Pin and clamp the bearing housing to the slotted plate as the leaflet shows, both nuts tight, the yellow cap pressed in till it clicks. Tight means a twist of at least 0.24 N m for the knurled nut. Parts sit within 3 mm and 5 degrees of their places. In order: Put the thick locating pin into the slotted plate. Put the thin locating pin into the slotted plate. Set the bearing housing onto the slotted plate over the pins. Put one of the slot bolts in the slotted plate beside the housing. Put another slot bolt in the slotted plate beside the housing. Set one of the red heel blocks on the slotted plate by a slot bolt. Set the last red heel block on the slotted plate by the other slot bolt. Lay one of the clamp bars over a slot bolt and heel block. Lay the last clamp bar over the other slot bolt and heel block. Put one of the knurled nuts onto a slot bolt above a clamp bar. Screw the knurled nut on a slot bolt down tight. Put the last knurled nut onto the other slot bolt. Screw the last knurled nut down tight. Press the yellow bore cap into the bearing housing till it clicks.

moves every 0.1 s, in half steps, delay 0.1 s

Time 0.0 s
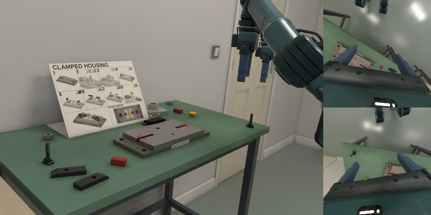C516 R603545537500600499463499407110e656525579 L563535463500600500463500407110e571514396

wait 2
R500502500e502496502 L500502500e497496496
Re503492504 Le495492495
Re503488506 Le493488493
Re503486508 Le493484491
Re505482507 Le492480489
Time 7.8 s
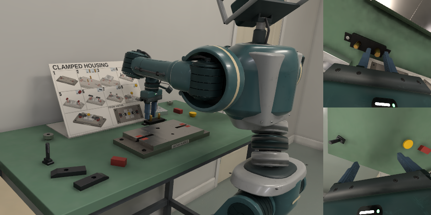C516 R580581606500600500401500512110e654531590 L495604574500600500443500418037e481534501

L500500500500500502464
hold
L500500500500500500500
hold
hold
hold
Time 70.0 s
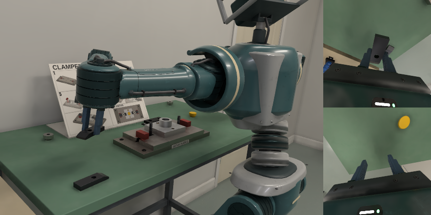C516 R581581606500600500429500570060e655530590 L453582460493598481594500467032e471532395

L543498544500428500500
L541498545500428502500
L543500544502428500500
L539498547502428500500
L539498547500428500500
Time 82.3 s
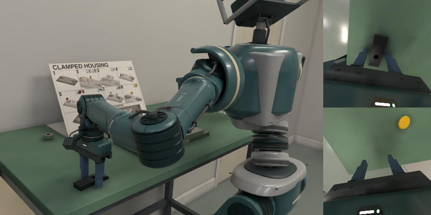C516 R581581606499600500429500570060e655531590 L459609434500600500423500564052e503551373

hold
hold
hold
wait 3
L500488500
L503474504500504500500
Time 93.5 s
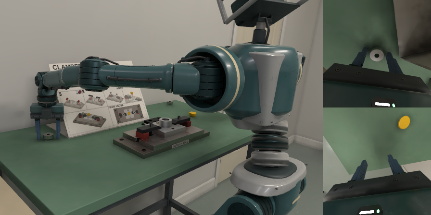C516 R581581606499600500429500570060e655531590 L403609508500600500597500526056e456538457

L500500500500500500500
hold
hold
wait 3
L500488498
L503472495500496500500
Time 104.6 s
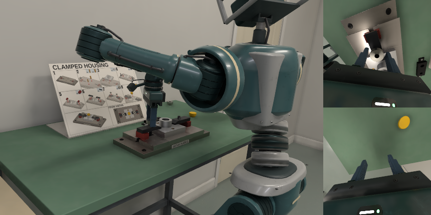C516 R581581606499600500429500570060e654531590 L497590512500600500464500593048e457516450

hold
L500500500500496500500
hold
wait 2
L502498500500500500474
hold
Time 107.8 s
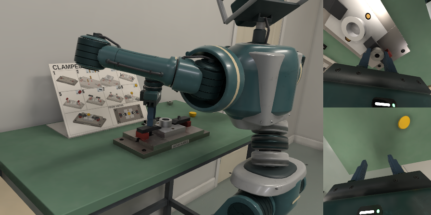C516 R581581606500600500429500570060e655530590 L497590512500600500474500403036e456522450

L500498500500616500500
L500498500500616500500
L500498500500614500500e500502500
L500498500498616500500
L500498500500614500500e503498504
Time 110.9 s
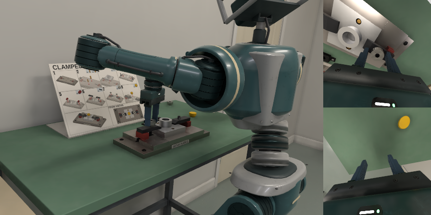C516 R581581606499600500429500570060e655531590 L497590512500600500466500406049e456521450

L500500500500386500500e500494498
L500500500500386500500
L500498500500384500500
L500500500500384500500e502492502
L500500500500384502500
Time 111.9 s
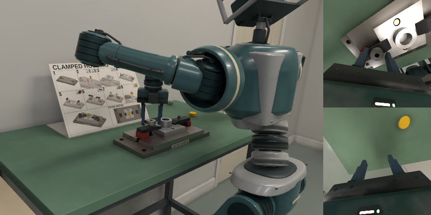C516 R581581606500600500429500570060e655530590 L497590512500600500599500516049e456518450

L500500500500384500500
L500500500500386500500e502492502
L500500500500388500500
L500500500500386500500
L500500500500384500500
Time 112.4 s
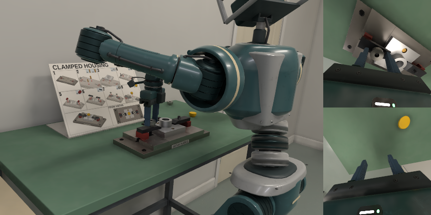C516 R581581606499600500429500570060e655531590 L497590512500600500536500593049e457517450

L500500500500384500500e505488505
L500500500500386500500
L500500500500410500500
L500500500500454500500
hold
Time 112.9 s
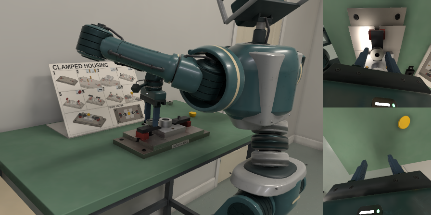C516 R581581606499600500429500570060e655531590 L497590512500600500443500582049e457515450

hold
hold
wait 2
L500502500
hold
hold
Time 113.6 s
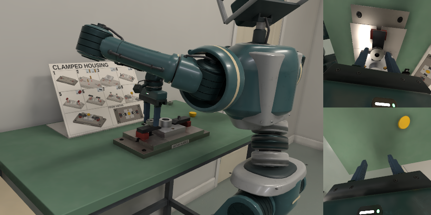C516 R581581606499600500429500570060e655531590 L497590512500600500438500579049e457515450

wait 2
L500502500498500500474
hold
L500502500500500500500
hold
L500500500500508500500
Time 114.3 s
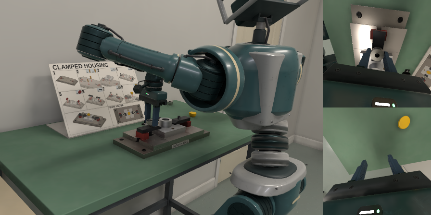C516 R581581606499600500429500570060e655531590 L497590512500600499438500579036e457515451

L500500500500546500500
L500500500500588500500
L500500500500610500500e497504496
L500500500500614500500
L500500500500614500500
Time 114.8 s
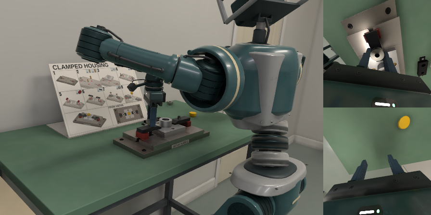C516 R581581606499600500429500570060e655531590 L497590512500600500486500599036e457516451

L500500500500616498500e497506496
L498500500500614498500
L500500500500614500500
L500500500500614500500e500502502
L500500500500616500500
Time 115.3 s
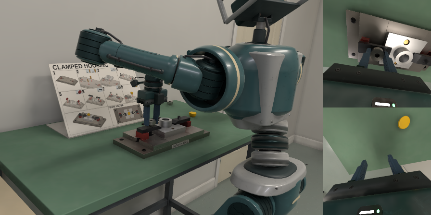C516 R581581606499600500429500570060e655530590 L497590511500600500578500563036e456518450

L500500500500616500500
L500500500500616500500
L500500500500616500500e500502500
L500500500500614500500
L500500500500614500500
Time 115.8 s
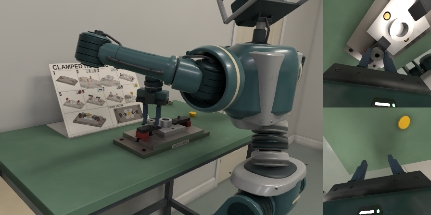C516 R581581606500600500429500570060e655530590 L497590511500600500593500463036e456519450

L500500500500616498500
L500500500500616498500e500500498
L500500500500614500500
L500500500500616500500
L500500500498614500500
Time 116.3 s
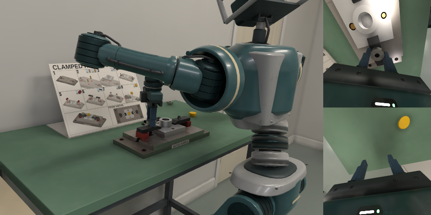C516 R581581606499600500429500570060e655530590 L497590511500600500516500401036e456520450

L500498500498616500500e501502504
L500498500500614500500
L500498500500614498500
L500500500500614500500e500500500
L500500500500614500500
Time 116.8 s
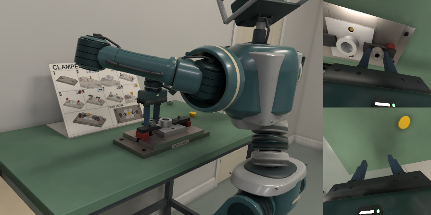C516 R581581606500600500429500570060e655531590 L497590512500600500423500436036e455522450

L500498500500614500500
L500498500498616500500
L500498500500606500500e500502500
L500498500500568500500
L500498500500528500500
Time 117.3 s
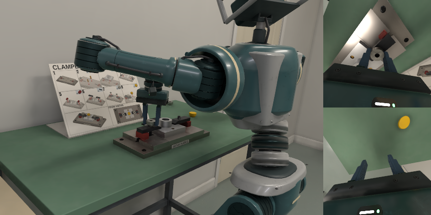C516 R581581606499600500429500570060e655530590 L497591512500600500405500532036e455523450

hold
hold
hold
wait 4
L500496500500500500514
L500496500500500500513
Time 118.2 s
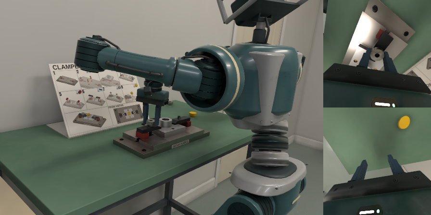C516 R581581606499600500429500570060e655530590 L497591512500600500410500543036e455523450

hold
hold
L500502500500476500500
L500502500500432500500
L500500500500398500500e502490502
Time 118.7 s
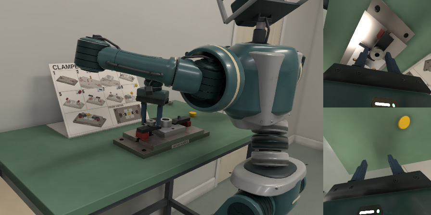C516 R581581606499600500429500570060e655530590 L497590512500600500405500531049e455523450

L500500500500386500500
L500500500500386500500
L502500500500388500500
L500500500500386500500e500494498
L500500500500386500500
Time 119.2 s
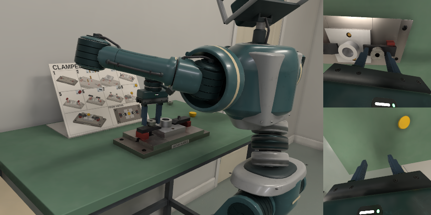C516 R581581606499600500429500570060e655531590 L497590512500600500423500436049e456522450

L500500500500384502500
L500500500500386502500
L500500500500386500500e502492502
L500500500500386500500
L500500500500386500500
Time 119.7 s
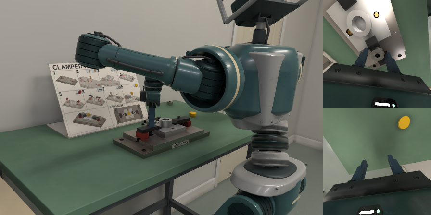C516 R581581606500600500429500570060e655531590 L497590512500600499517499401049e456520450

L500500500500386502500
L500500500502386502500e502492500
L500500500502386502500
L500500500500386500500
L500500500500384500500e503490504
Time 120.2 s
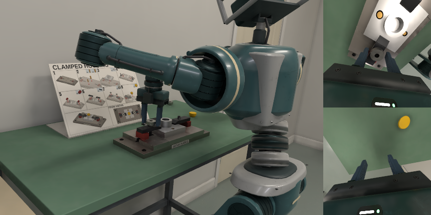C516 R581581606499600500429500570060e654531590 L497590512500600500594500465049e456519450

L500500500500386500500
L500498500500386500500
L500500500500386500500
L500500500500384500500
L502500500500386502500e503490504
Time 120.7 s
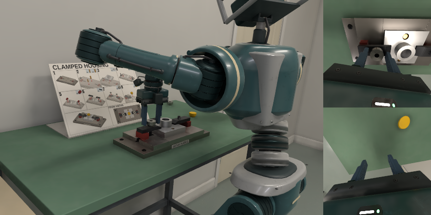C516 R581581606499600500429500570060e654530590 L497590512500600499578500562049e456518450

L502500500500384502500
L500500500500386500500
L498500500500384500500e502492502
L500500500500386500500
L500500500500386500500
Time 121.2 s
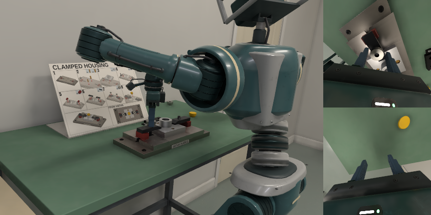C516 R581581606499600500429500570060e655531590 L497590512500600499485501599049e457516451

L500500500500410500500
L500500500500454500500
hold
hold
hold
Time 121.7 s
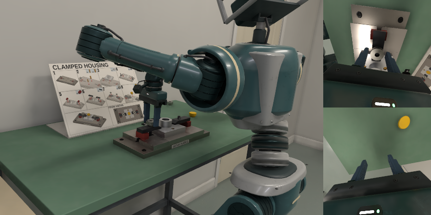C516 R581581606499600500429500570060e655530590 L497590512500600500438501579049e457515451

hold
hold
L500502500
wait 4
L498502500500500502474
hold
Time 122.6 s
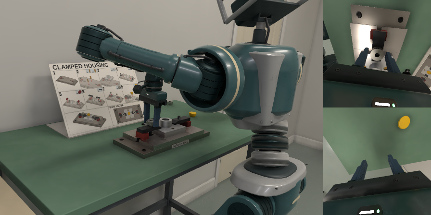C516 R581581606499600500429500570060e655530590 L497590512500600500438501579049e457516451

hold
hold
L500500500500508500500
L500500500500546500500e500496498
L500500500500588500500
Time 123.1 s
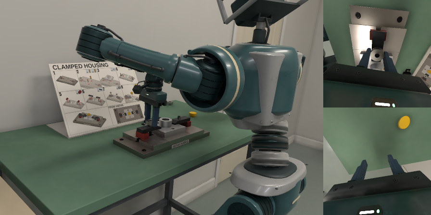C516 R581581606499600500429500570060e655530590 L497591512499600500443500582036e457516451

L500500500500610500500
L500500500500614500500e500504498
L500500500498616500500
L500500500498614500500
L500500500498616500500
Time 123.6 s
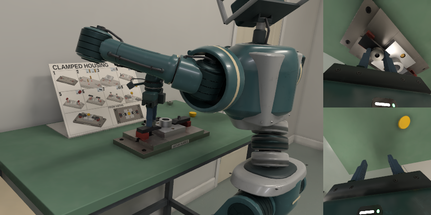C516 R581581606499600500429500570060e655531590 L497591512500600500538500593036e457516451

L498500498500614500500e500502498
L498500500500614500500
L498500500500614500500
L500500500500614500500
L500500500500612500500e500500500
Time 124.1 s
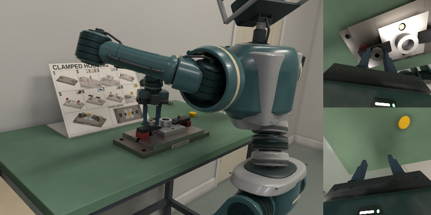C516 R581581606499600500429500570060e655530590 L497591511500600500599500515036e456518450

L500500500500614502500
L498500500500616500500
L498500502500614500500
L500500502500614500500e500500502
L500500502500614502500
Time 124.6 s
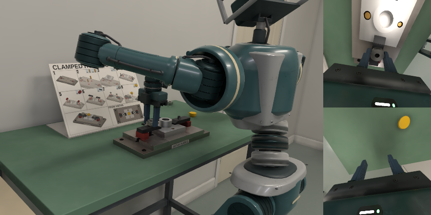C516 R581581606499600500429500570060e655530590 L497591511500600499563499423036e456520450

L500500502502616500500
L500500502502616500500
L500500500500614500500e500502500
L500498500500614500500
L500498500500614500500
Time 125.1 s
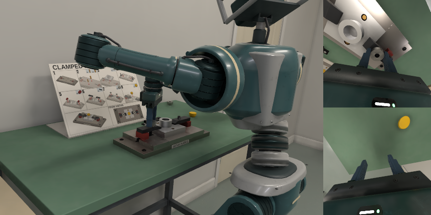C516 R581581606500600500429500570060e655531590 L497591511500600500466500406036e456521450

L500498500500616500500e500500500
L500500500500614500500
L500500500498616500500
L500498500498616500500e500502502
L500498500500614500500
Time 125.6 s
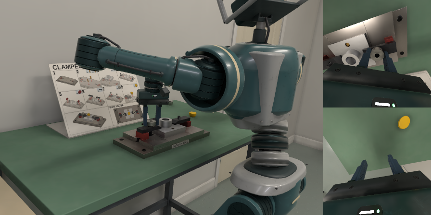C516 R581581606499600500429500570060e655530590 L497591512500600500401500483036e456522450

L500498500500606500500
L500498500500570500500
hold
L500498500500504500500
hold
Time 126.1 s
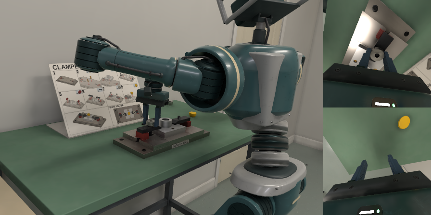C516 R581581606499600500429500570060e655531590 L497591512500600500410500543036e455523450

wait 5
L500496500
hold
hold
L500496500500500500514
L500496500500500500513
hold
hold
L500502498500476500500e502492502
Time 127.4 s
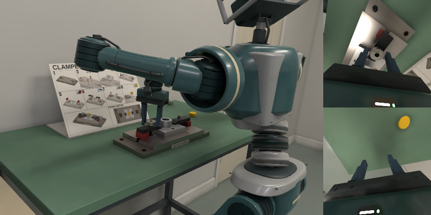C516 R581581606499600500429500570060e654531590 L497590512500600500410500543049e455523450

L500502498500436500500
L500500500500406500500
L500500500500396500500
L500500500500392500500e500496500
L500500500500392500500
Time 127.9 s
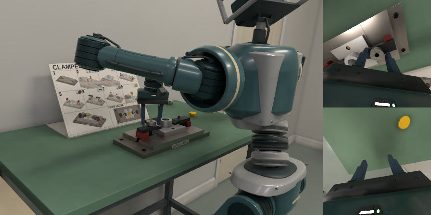C516 R581581606500600500429500570060e655531590 L497591511500600500403500476049e456522450

L500500500500392500500
L500500500500394500500e502492502
L500500500500394500500
L500500500500392500500
L500500500502392500500
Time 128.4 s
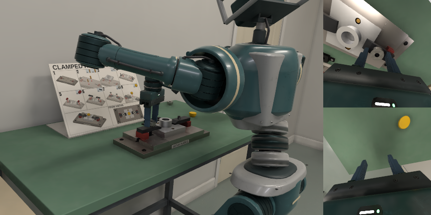C516 R581581606500600500429500570060e655531590 L497591511500600500465500406049e456520450

L500500500502392502500e500494498
L500500500500392500500
L500500500500394500500
L500500500500394500500e503492504
L500500500500394500500
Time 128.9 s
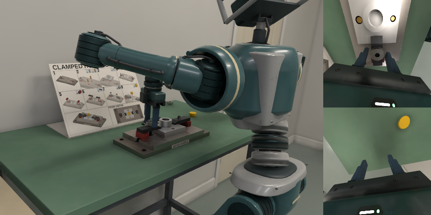C516 R581581606499600500429500570060e655530590 L497591511500600500558500419049e456520450

L500500502500392500500
L500500500500394500500
L500500500500392502500e500494500
L500500498500394502500
L500500500502394500500e502492498
